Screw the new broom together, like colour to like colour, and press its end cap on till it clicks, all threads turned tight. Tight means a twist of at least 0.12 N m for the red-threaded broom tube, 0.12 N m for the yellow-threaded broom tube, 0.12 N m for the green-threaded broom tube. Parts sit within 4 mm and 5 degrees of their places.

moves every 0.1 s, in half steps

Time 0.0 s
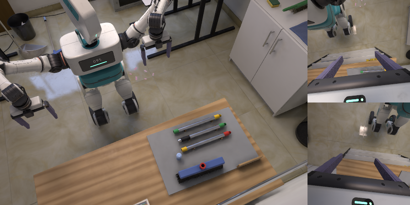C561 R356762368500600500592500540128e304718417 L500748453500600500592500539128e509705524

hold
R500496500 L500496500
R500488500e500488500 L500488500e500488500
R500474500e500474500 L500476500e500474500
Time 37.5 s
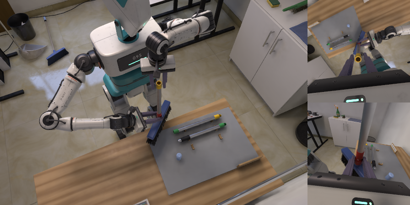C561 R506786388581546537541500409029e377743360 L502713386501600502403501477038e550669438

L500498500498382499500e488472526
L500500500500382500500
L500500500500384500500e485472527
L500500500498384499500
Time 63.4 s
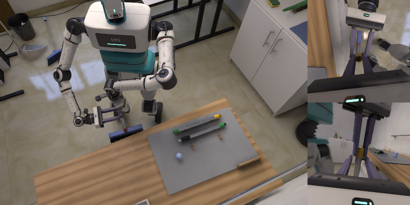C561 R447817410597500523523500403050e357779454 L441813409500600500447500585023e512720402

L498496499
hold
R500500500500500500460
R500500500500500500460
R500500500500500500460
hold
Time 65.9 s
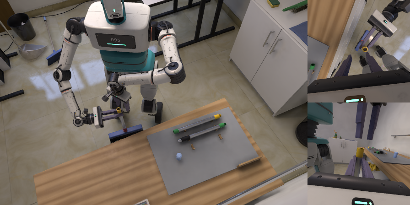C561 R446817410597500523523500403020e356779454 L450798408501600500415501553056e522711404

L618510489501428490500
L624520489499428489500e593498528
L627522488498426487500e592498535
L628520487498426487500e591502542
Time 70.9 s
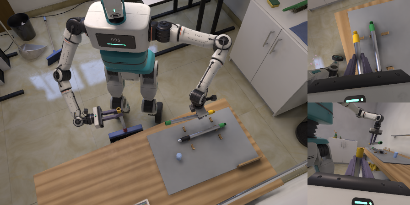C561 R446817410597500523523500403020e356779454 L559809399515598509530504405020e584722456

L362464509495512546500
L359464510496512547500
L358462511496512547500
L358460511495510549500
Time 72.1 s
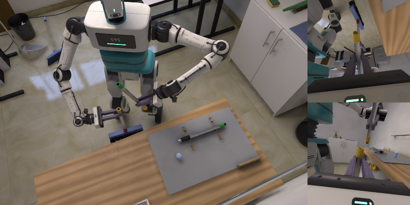C561 R446817410597500523523500403020e357778454 L468782406424565508495507400020e579722443

L369458513496510547500e462534440
L379462511496510544500e458544442
L404480507497506534500
L438506504497502521500
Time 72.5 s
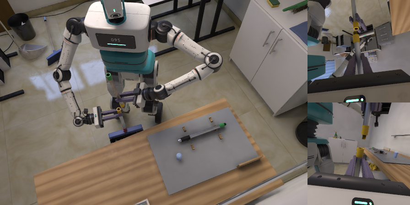C561 R446817410597500523523500403020e356778454 L444774409410542513486502401020e570730431

L469520502498502511500
L489524501
L497518500500500503500
Le500516506
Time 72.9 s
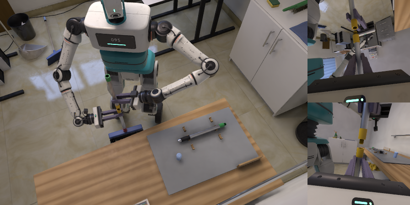C561 R446817410597500523523500403020e356778454 L438778409407534514485500401020e567736430

L500504500
hold
hold
hold
L501504498
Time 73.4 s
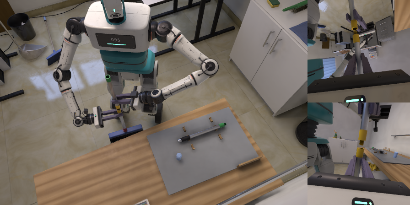C561 R446817410597500523523500403020e356778454 L438779409407534514485500401020e567738430

L501508498
L500510500
L500508500
L501508498
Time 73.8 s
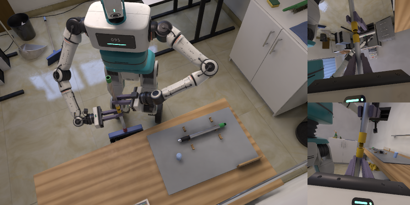C561 R446817410597500523523500403020e356778454 L438781409407534514485500401020e567739430

L501508498
L500506500
L499506502
R502498501500500500500 L500506500
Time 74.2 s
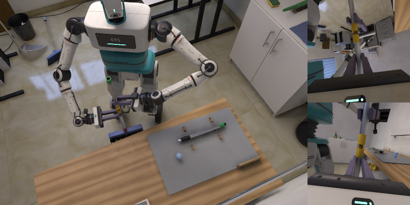C561 R446818410597500523523500403020e357778454 L438782409407534514485500401020e567740430

L500508500498502499500
L500506500498514499500
L502506501498528499500
L500506503498536499500
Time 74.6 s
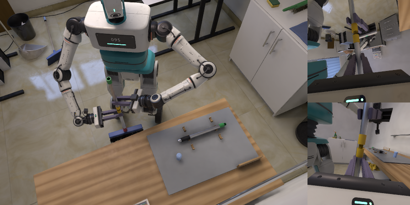C561 R446818410597500523523500403020e356779454 L438783410409534524474500403020e564741428

L500506503497536500500
L500506503497536500500e451524468
L502506504497536500500
L502508504497536500500
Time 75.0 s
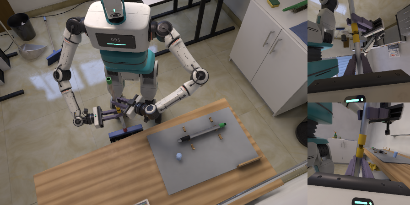C561 R446818410597500523523500403020e356778454 L439782410418534546451500413020e553745420

L502506501497536500500
L502506501498536499500
L502506501497532500500
L502502501497520500500
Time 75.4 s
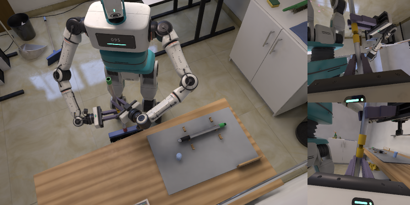C561 R446818410597500523523500403020e356778454 L439783411435534568427500431020e539746412

L502498501
R502498501 L500494500
L500494500e500510503
L498494499
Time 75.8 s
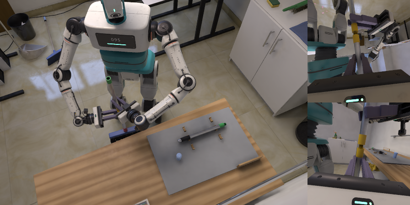C561 R447817410597499523523500403020e356778454 L439782411438535570425500434020e538746412

hold
hold
L498496499499500502531
hold
hold
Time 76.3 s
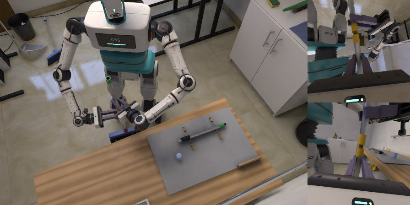C561 R446817410597499523523500403020e356778454 L439782411438535570425500434020e538747412

hold
hold
L502502501
L502498501
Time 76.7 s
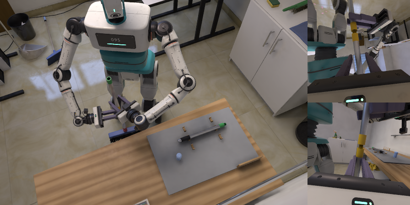C561 R446818410597500523523500403020e356778454 L439781411437535570425499434051e538747412

L502484501495500493500
L500464500486500485500
L500436500474500478500
L503412500467500471500e510398482
